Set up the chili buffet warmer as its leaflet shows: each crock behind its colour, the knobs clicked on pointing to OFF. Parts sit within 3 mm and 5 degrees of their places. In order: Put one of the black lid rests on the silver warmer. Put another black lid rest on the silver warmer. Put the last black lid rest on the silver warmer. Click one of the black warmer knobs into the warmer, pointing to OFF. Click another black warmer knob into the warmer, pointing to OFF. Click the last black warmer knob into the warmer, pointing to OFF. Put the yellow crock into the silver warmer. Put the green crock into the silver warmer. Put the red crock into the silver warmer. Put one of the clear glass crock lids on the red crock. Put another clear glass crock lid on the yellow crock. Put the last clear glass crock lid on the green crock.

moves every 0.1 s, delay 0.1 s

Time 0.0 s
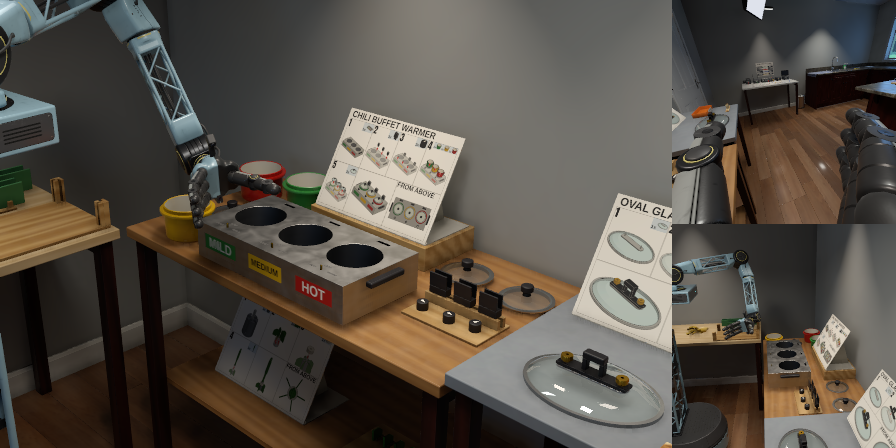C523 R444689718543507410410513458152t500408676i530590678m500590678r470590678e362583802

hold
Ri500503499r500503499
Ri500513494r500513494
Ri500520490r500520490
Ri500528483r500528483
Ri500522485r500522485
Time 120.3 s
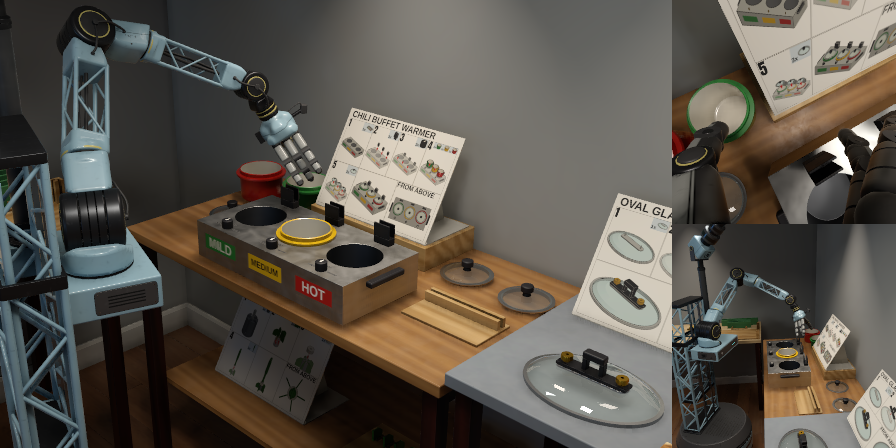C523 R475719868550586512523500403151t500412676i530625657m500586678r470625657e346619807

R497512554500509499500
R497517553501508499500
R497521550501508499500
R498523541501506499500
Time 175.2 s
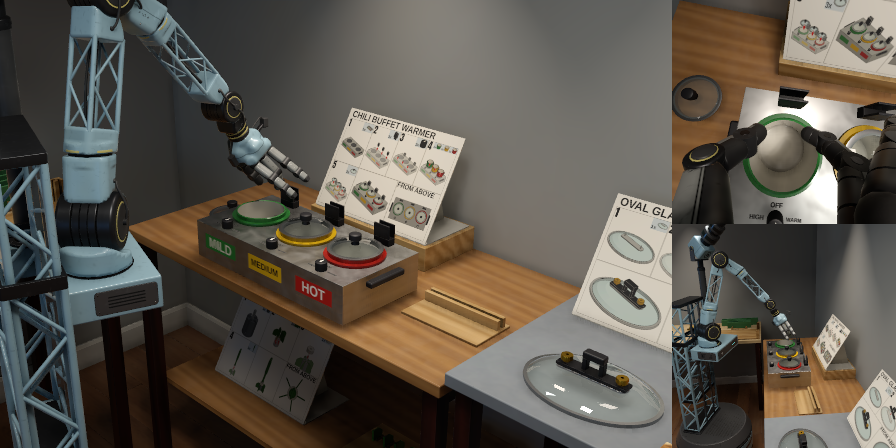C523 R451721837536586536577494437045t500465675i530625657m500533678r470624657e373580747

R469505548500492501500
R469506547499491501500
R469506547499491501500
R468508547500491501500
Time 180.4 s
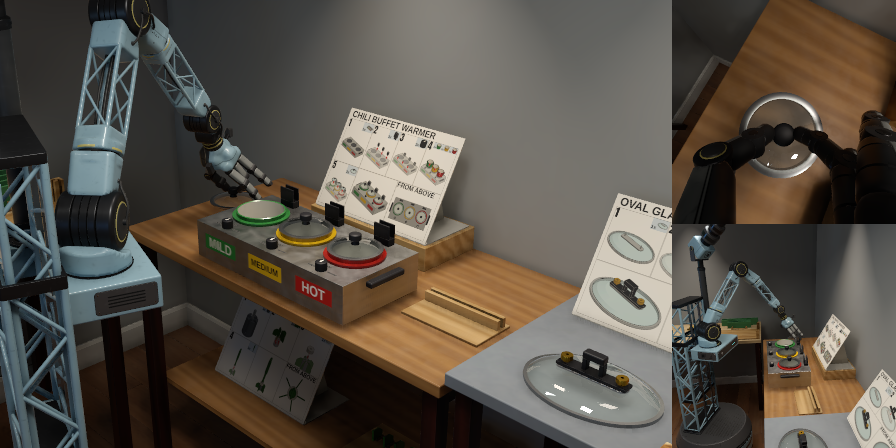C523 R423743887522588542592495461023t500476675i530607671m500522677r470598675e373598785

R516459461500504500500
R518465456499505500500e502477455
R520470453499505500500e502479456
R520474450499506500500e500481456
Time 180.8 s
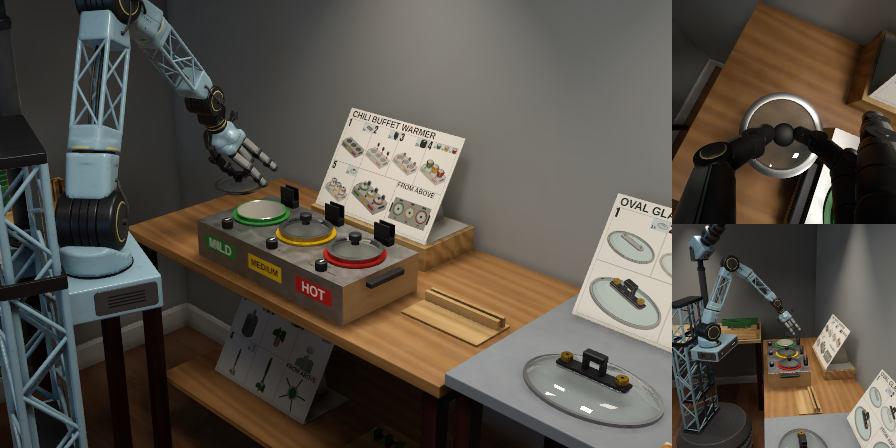C523 R429726872525588541590495456023t500476675i530608670m500522677r470598675e372587767

R520475450500506501500e498484457
R521477449500506501500e498486456
R522479449499505500500e499488457
R522489448499506500500
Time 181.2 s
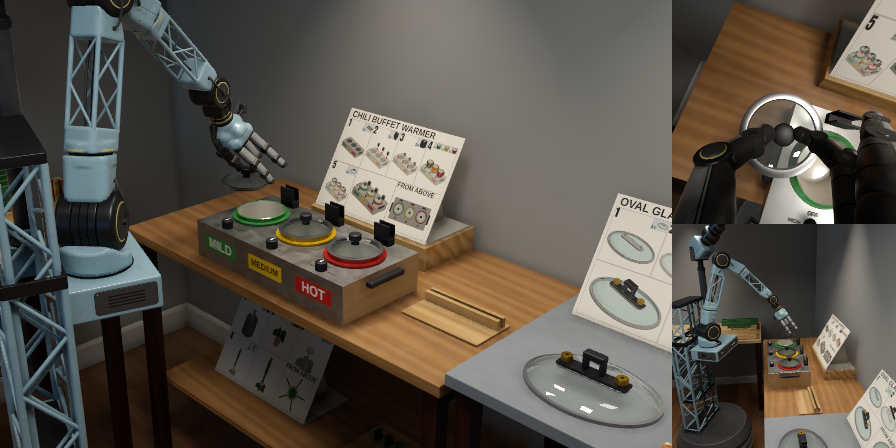C523 R437716852527588539586496449023t500476675i530608670m500522677r470598675e372580748

R522500448499506500500
R519513456499505500500
R514521467499504500500
R509523481
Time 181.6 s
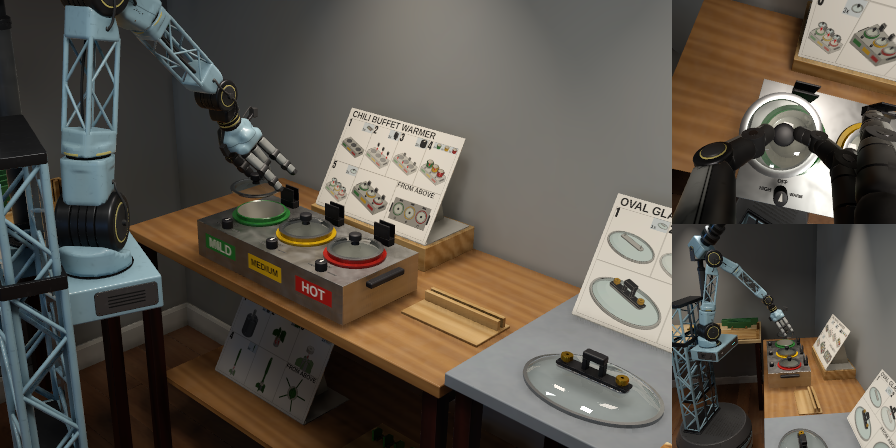C523 R446715831530588537582496443023t500476675i530608670m500522677r470598675e373577736

R505518490
R502509496
hold
hold
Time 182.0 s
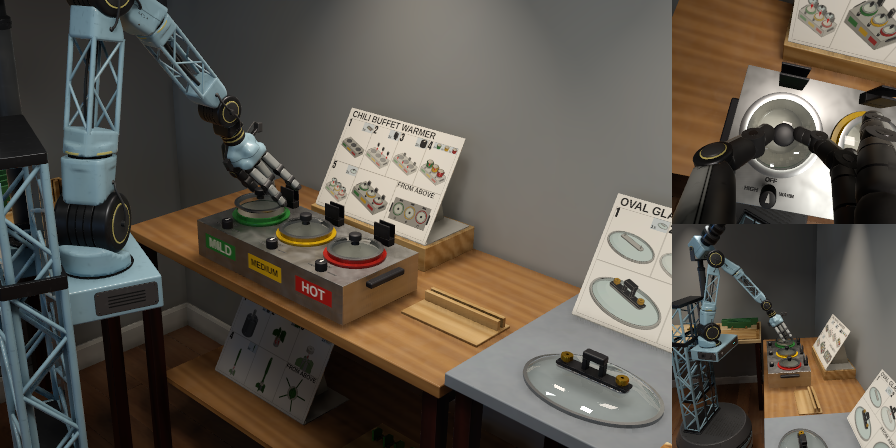C523 R448722826531588535581496441023t500476675i530608670m500522677r470598675e375578739

hold
R501504501500500499500
R500508501
R500510501499501499500
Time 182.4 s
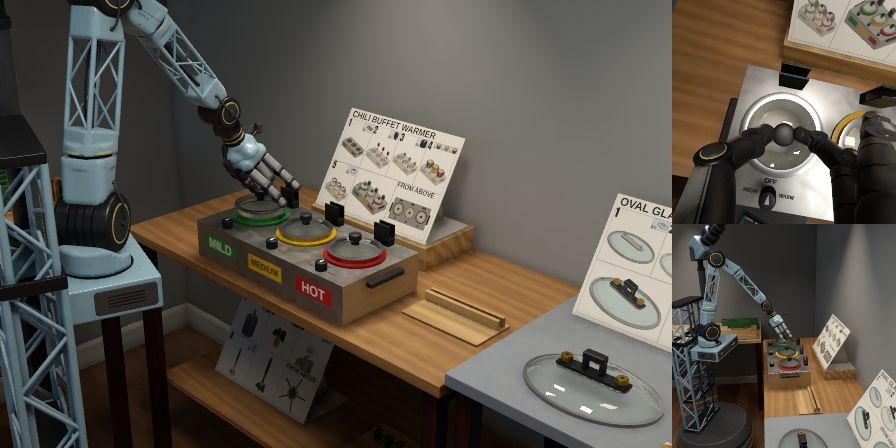C523 R448723826531588535581495441023t500476675i530608670m500522677r470598675e375578739

R500509500
R500507500
R501506499
hold
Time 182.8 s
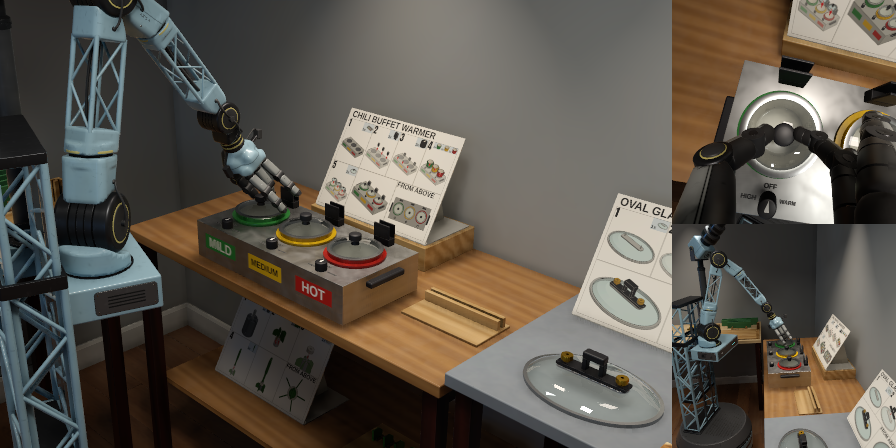C523 R449727826532588534580494440023t500476675i530608670m500522677r470598675e375579744

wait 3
Rt500516494m500476490
R500500500t500501500m500499500
Rt500499500m500500501
Rm500500499
Rt500499500m500500499
hold
Rt500495500i500501499m500504500r500502499
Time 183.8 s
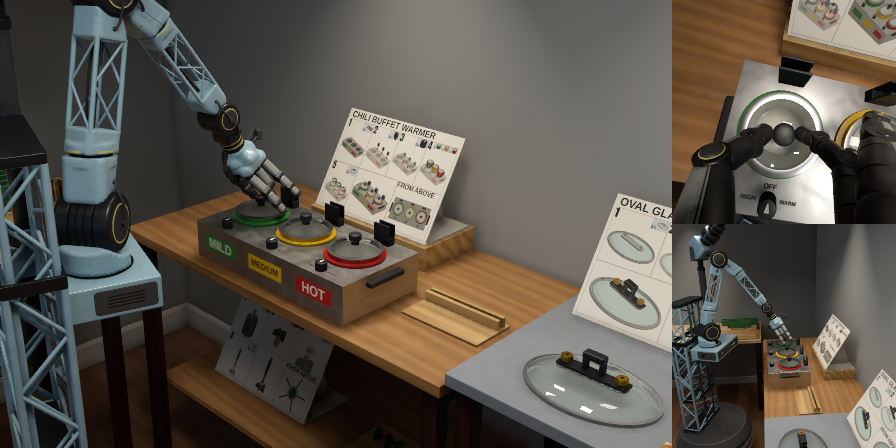C523 R448727826532588534580494440028t500473675i530608670m500525677r470598675e376579744

Rt500490500i500508494m500509500r500514492
Rt500489500i500511492m500510501r500516490
Rt500494500i500511492m500506500r500516490
Rt500498500i500506495m500502500r500513490
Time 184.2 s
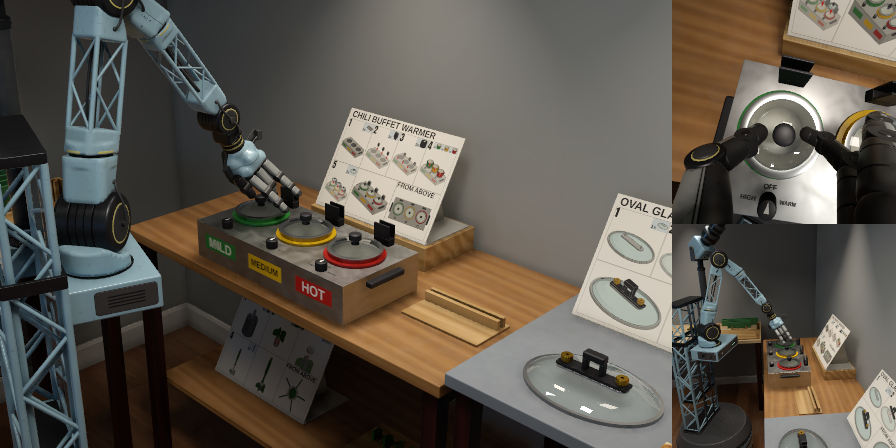C523 R448727826532588534580494440045t500465675i530613667m500533678r470610668e376579744

Ri500505496r500511491
Ri500507494r500505495
Ri500507494r500503497
Ri500504496r500503497
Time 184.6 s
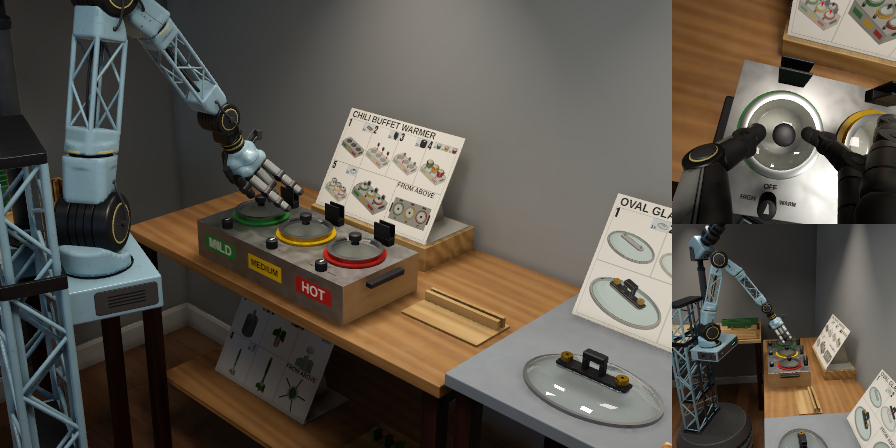C523 R448727826532588534580494440047t500464675i530621660m500534678r470618663e376579744

R500496500t500496500i500503497m500505500r500503497
R500489500t500492500i500504497m500508500r500505496
R498479498t500489500m500511500
R495468493t500488500i500503497m500511500
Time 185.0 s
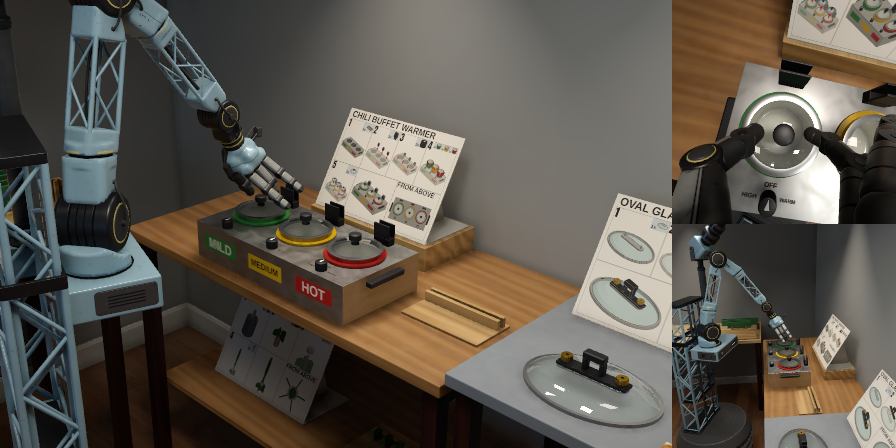C523 R448724826532588534580494440056t500459675i530623659m500539678r470617664e375579743

R490462487t500489500m500510500r500505496
R485462479r500505496
R482466475t500496500
R482468474e497498436
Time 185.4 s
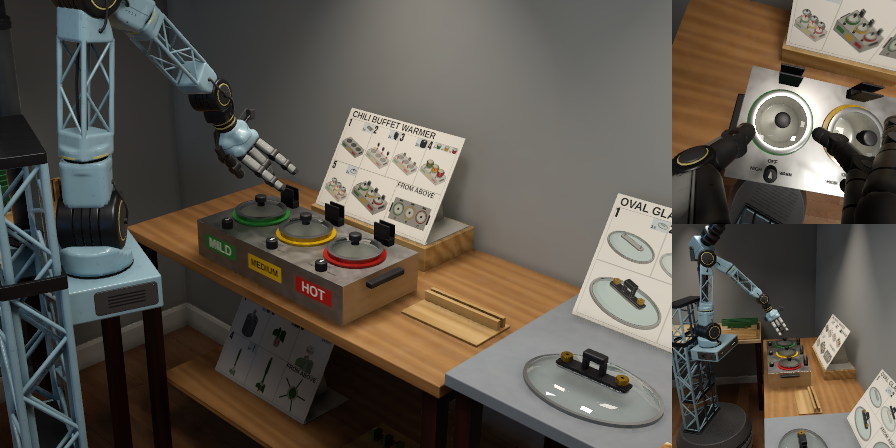C523 R444710820532588535580494440078t500448676i530625657m500550678r470623658e371576725

R482470475r500502498e494501443
R486476480
R489483485
R495494494
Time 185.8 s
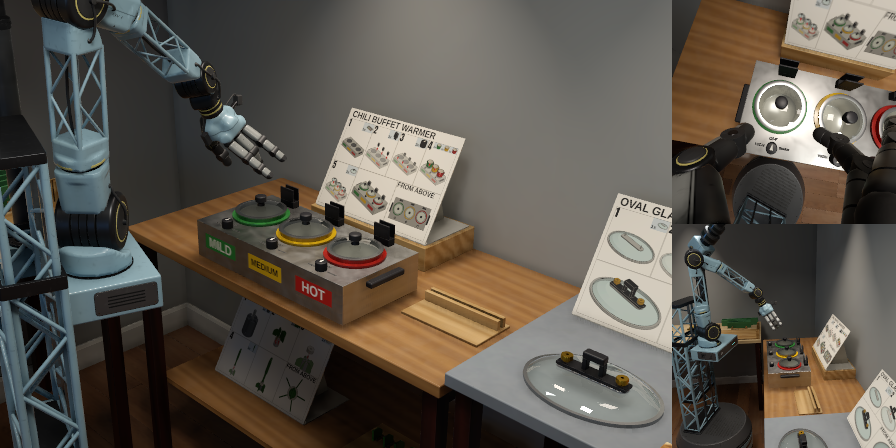C523 R437698811533588535580494440079t500448676i530625657m500550678r470623659e370576701

R498498499
hold
hold
hold
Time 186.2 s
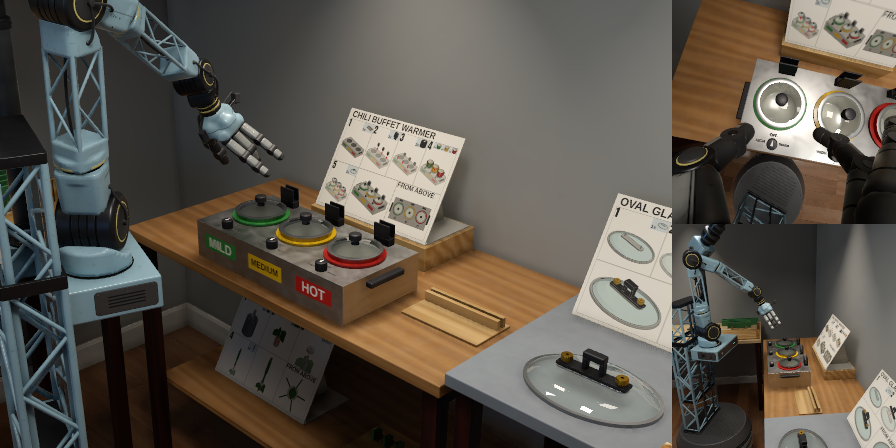C523 R437698810532588534580494440079t500448676i530625657m500550678r470623659e369576698

hold
hold
hold
hold
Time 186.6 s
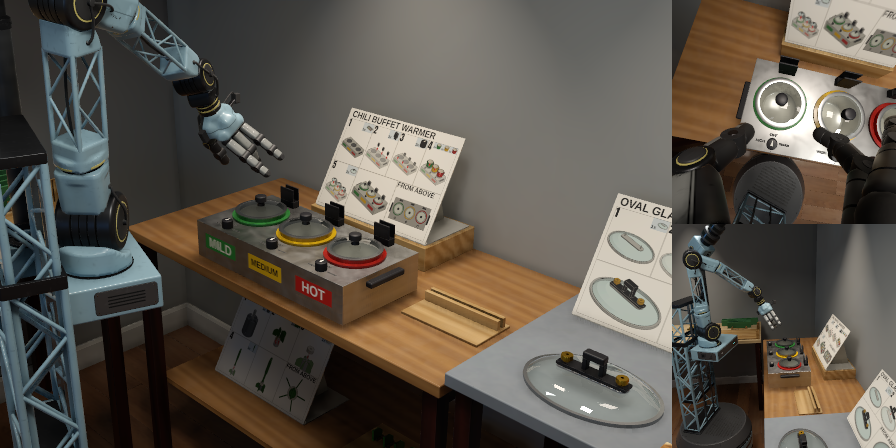C523 R437698810532588534580494440079t500448676i530625657m500550678r470623659e369576698

hold
hold
hold
hold
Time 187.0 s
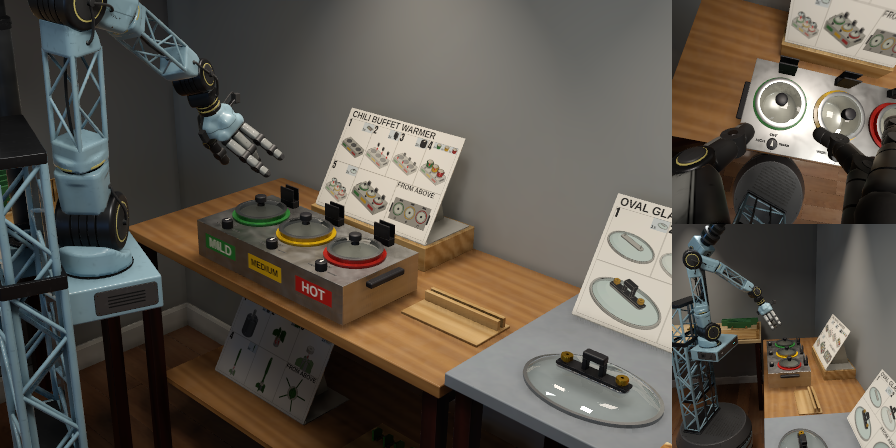C523 R437698810532588534580494440079t500448676i530625657m500550678r470623659e369576698

done
